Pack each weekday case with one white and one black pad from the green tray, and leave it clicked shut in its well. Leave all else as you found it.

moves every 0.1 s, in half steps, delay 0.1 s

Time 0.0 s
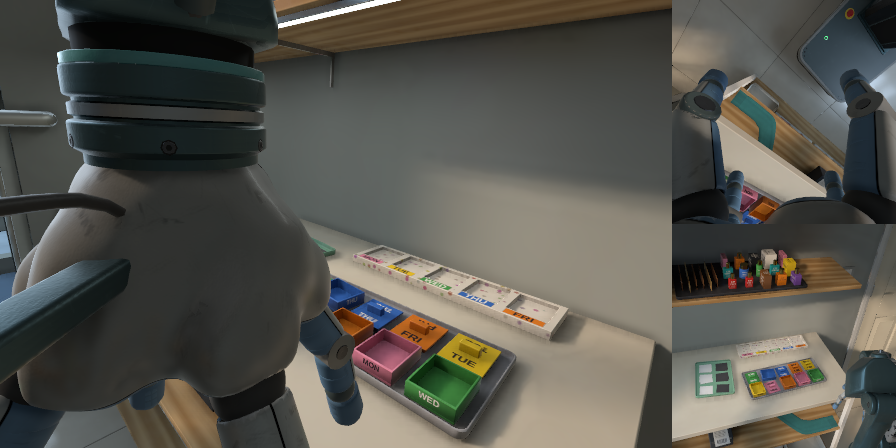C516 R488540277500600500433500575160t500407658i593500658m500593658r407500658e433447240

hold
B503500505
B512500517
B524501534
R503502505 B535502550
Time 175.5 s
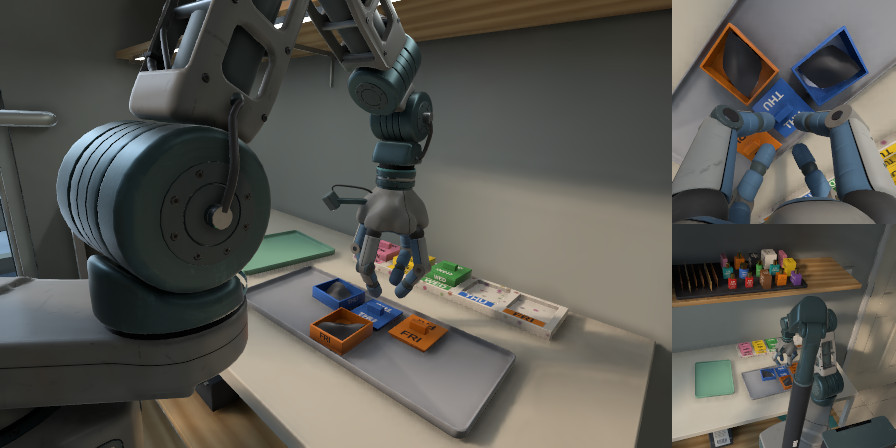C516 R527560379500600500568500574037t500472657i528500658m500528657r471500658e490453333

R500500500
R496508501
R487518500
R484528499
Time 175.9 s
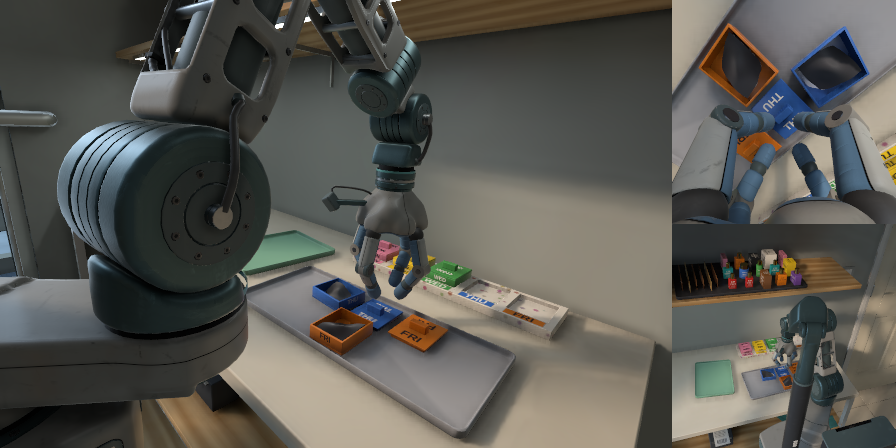C516 R526562379500600500568500574037t500472657i528500658m500528657r471500658e490453334

R484534497
R490534499
R494530498
R498522499
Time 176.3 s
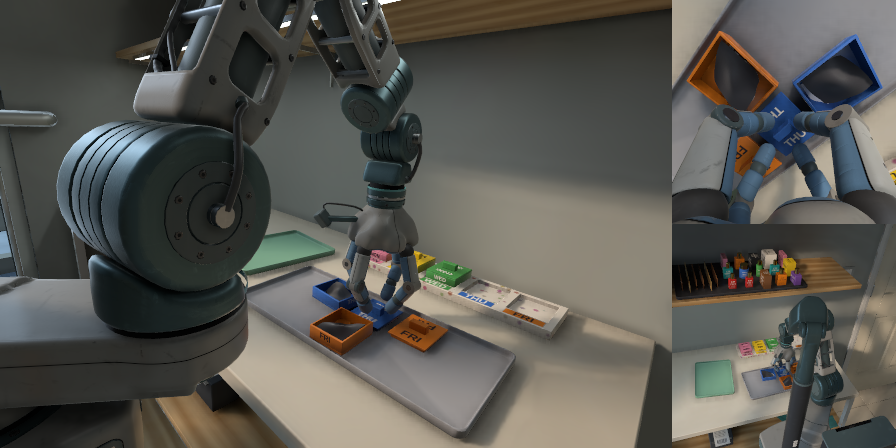C516 R524568379500600500568500573037t500472657i528500658m500528657r471500658e491455336

hold
hold
hold
Rt500512500i488500500m500489500r512500500
hold
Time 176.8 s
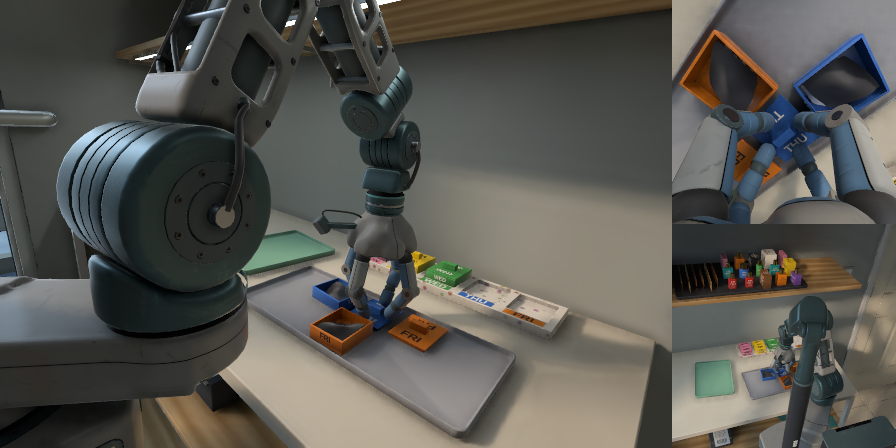C516 R524570378500600500568500574033t500475658i527500658m500526657r473500658e492455337

Rt500512500i487500500m500488500r513500500
Ri500500499m500495500r501500499
Rt500504500i500500498m500495500
Rt500503499i490500496m500497499r510500496
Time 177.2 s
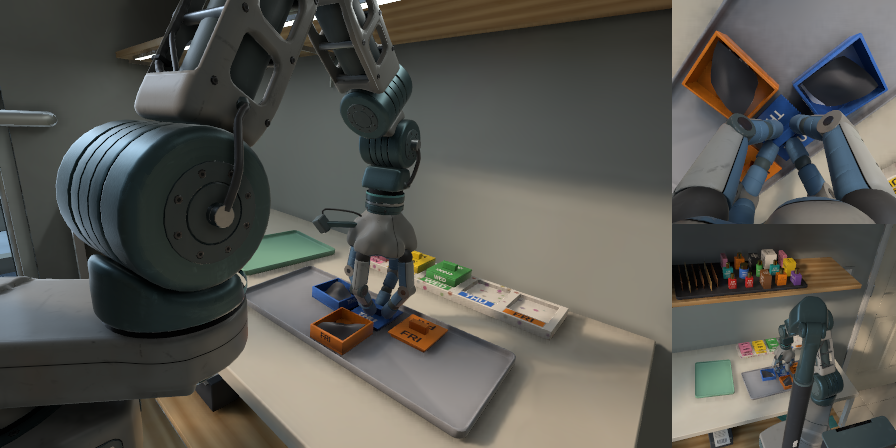C516 R524570378500600500568500573010t500486658i523500658m500515658r477500659e492455337

Rt500508495i480500492m500489494r519500492
Rt500513492i473500487m500482488r527500487
Rt500514492i471500485m500480487r529500485
Rm500481488
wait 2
R496480505500492500500
R492460512500480500500
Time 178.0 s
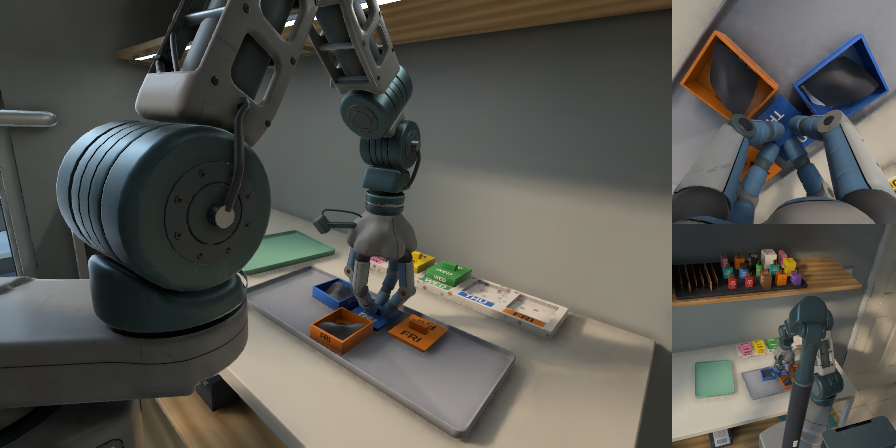C516 R523568379500600500566500575007t500488657i521500659m500513656r479500659e491454336

R486460518500462500500
R482476524500448500500
R481486527500440500500
R479490527500438500500
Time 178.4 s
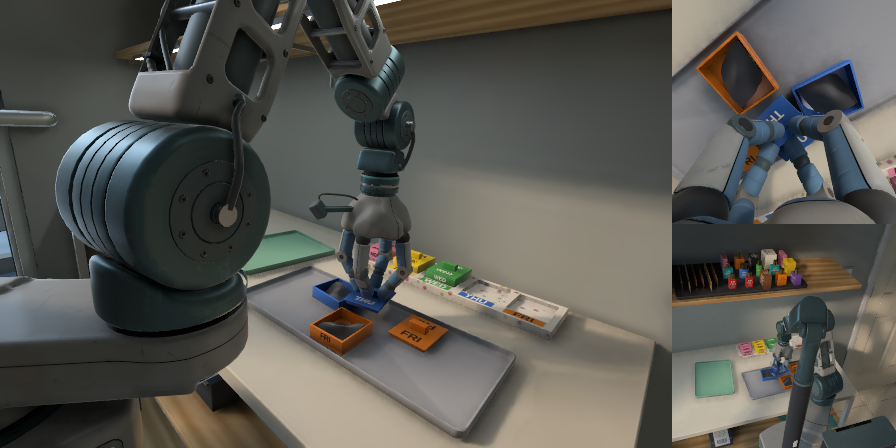C516 R520562383500600500542500591007t500488657i521500659m500513656r479500659e488453335

R479492527500438500500
R479494527499438502500
R479494527499438502500
R478496529500438500500
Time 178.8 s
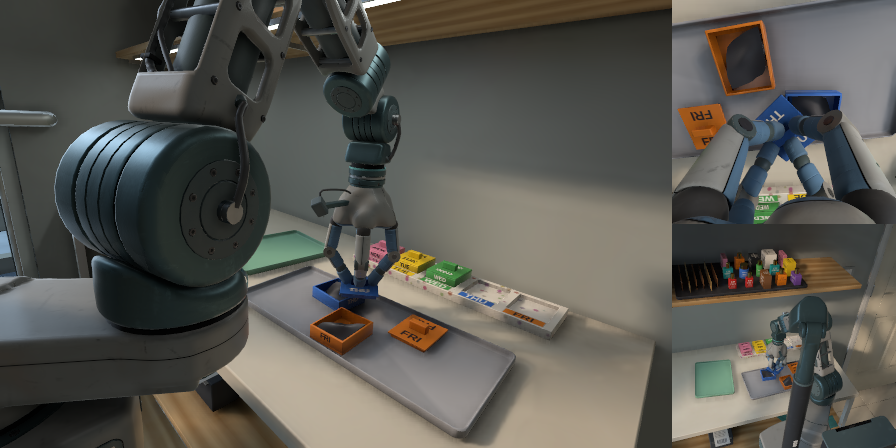C516 R515560389500600500492500600007t500488657i521500659m500513656r479500659e487453338

R478496529500438500500
R479496527502438501500
R479496527502438501500
R479496525500444500500
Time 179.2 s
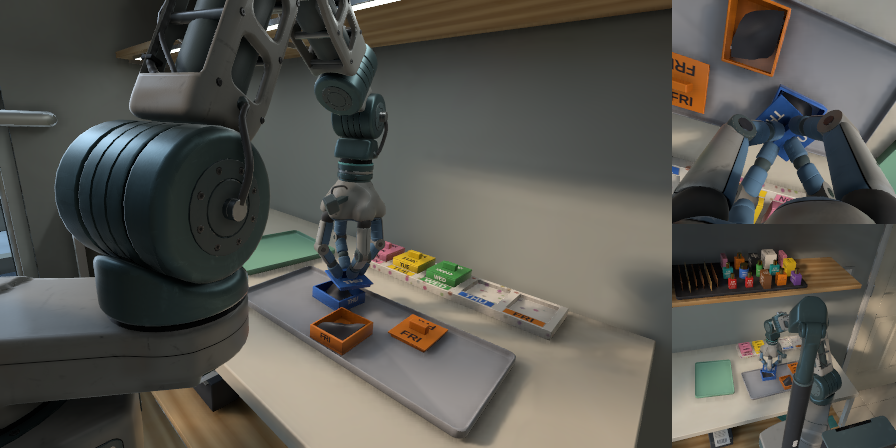C516 R511560395499600500448499586007t500488657i521500659m500513656r479500659e485454341

R486498518500464500500
hold
hold
hold
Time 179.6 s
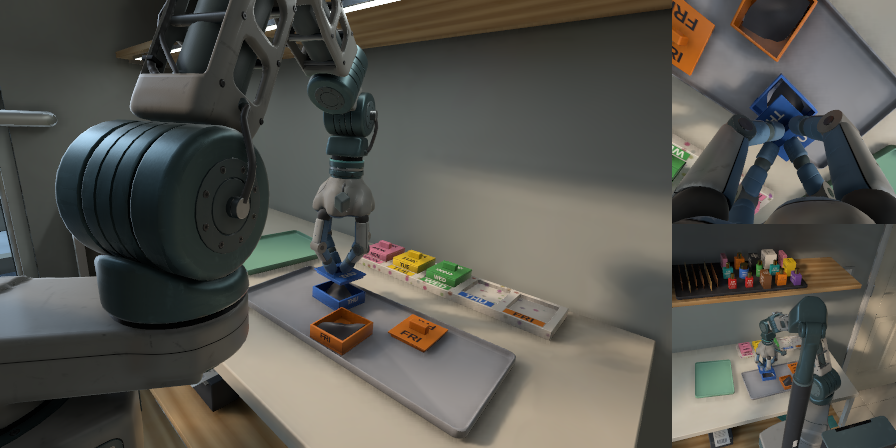C516 R509559397499600500435500576007t500488657i521500659m500513656r479500659e485454342

R499510483
R498520468
R499526472
R499528489501500498500
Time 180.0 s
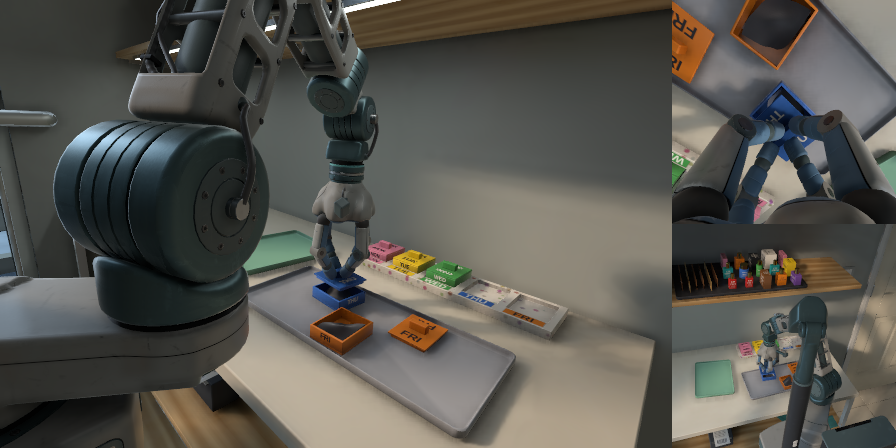C516 R509562393499600500436499577007t500488657i521500659m500513656r479500659e485454340

R501526498
R500522500e508512507
R500528500
R500536500
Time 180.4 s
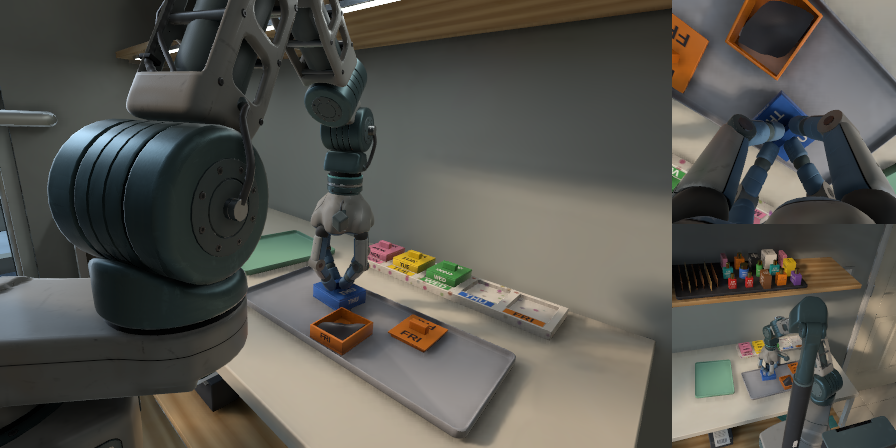C516 R509565392501600501436500577006t500488657i521500659m500513656r479500659e486455341

hold
R500534500
hold
hold
R501502498497508501500
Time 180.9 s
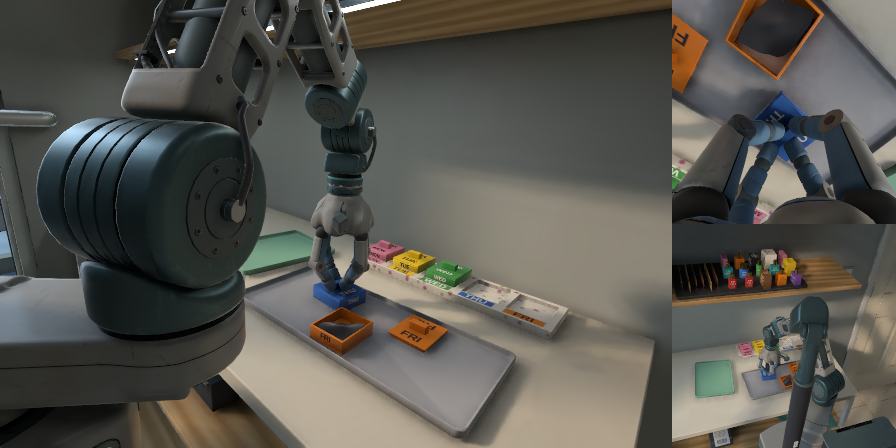C516 R509566393501600501436500577006t500488657i521500658m500513656r479500659e486455341

R506470500499518502500
R530438504502534501500
R558422504502550501500
R584444508501558503500
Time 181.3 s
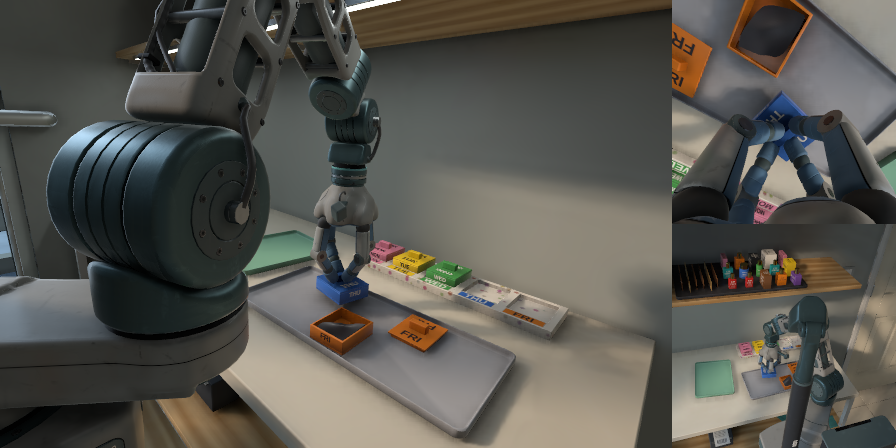C516 R515555393500600501455499589006t500488657i521500659m500513656r479500659e486454337

R601470512502560501500
R608488510502560501500
R610496511503558499500
R610502511503558499500
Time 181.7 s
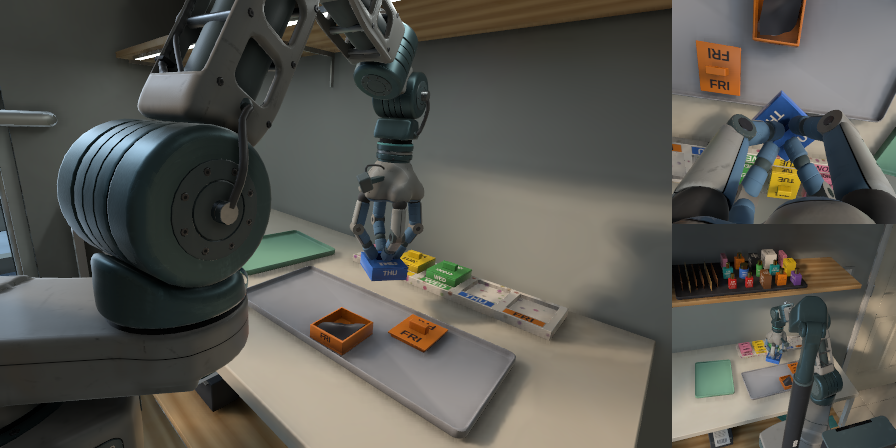C516 R537551395500600502497498600006t500488657i521500659m500513656r479500659e496458342

R608502510503560499500
R608502510503560499500
R610502511503558497500
R608504512503558497500
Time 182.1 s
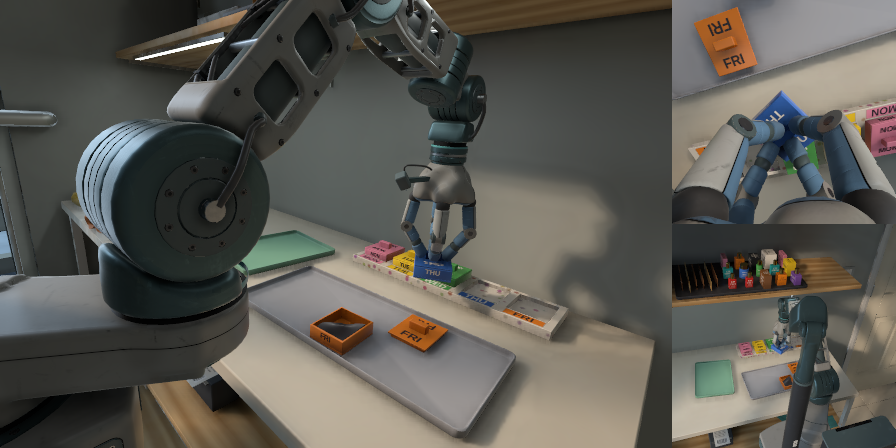C516 R557552397501600503535497594006t500488657i521500659m500513656r479500659e508468348

R603504513503556497500
R589502510503548497500
R571502508501536496500
R541500505501520498500
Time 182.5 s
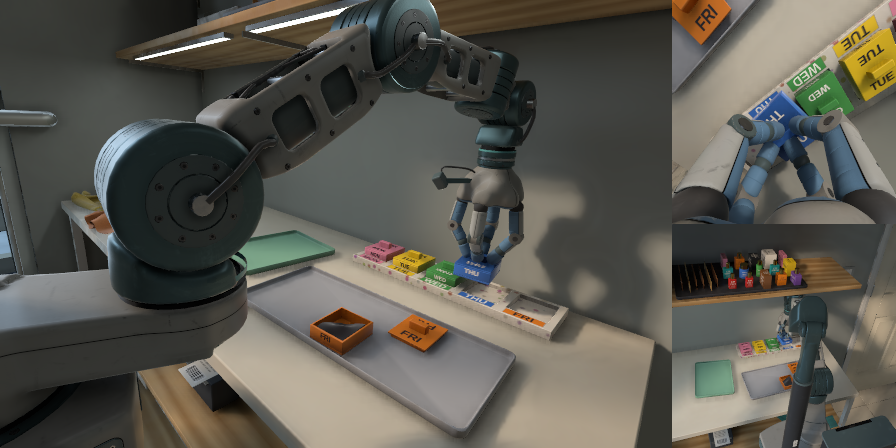C516 R579552399503600504569495572006t500488657i521500659m500513656r479500659e518483355

hold
hold
R500498500501500498500
hold
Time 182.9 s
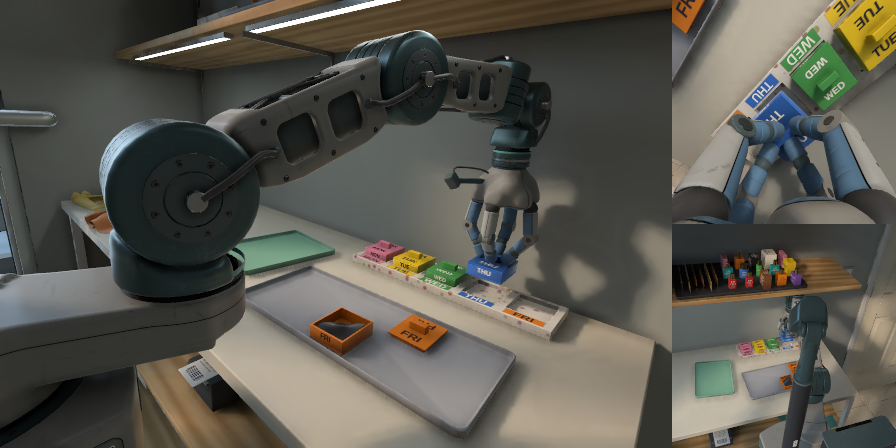C516 R581552399504600504571495570006t500488657i521500659m500513656r479500659e519485356

hold
R499516502
R499534504497500501500
R497544501
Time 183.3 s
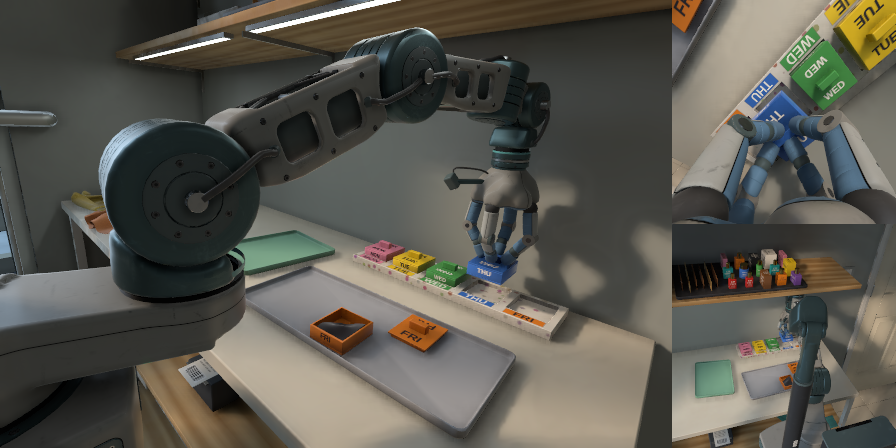C516 R581556400504600503571495570006t500488657i521500659m500513656r479500659e519486356

R499542502
R500534500
R500526500
R500516500
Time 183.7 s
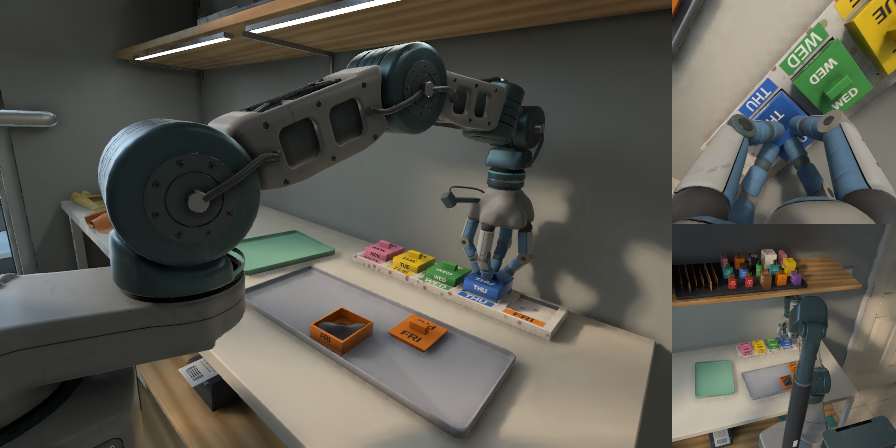C516 R581563400503600503571496570006t500488657i521500659m500513656r479500659e520488357

R500504500
hold
hold
Rt500506497i485500494m500490495r515500494
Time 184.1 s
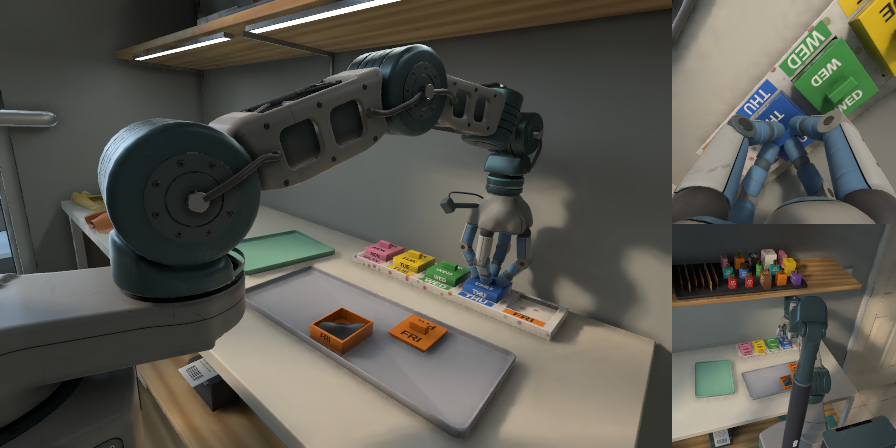C516 R581564400503600503571496570006t500488657i521500659m500513656r479500659e520488357

Rt500499500i499500500m500499500r499500500
Rt500498500i502500500m500502500r498500500
Rt500496500i504500500m500504500r496500500
R501502498499500502500t500488500i510500499m500511499r491500499
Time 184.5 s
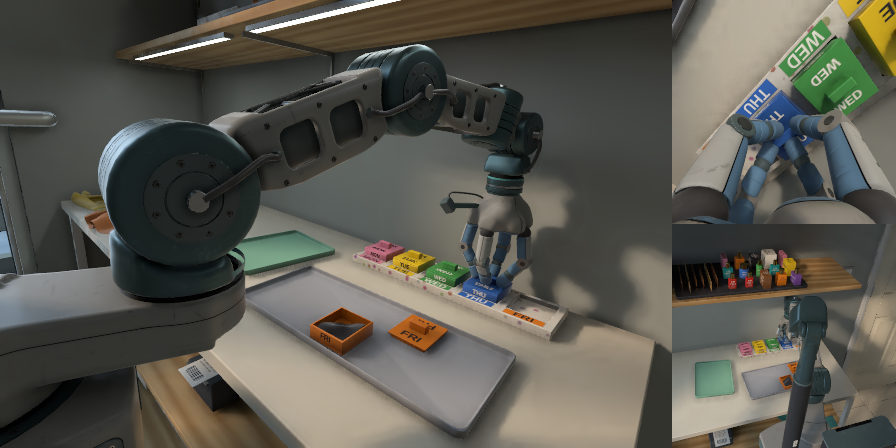C516 R581564400503600503571495570012t500485657i523500659m500516657r476500659e520488357

Rt500487501i511500499m500513500r489500499
Rt500490500i509500498m500510500r491500498
Ri502500499m500505501r496500499
Rt500498500i496500500r503500500
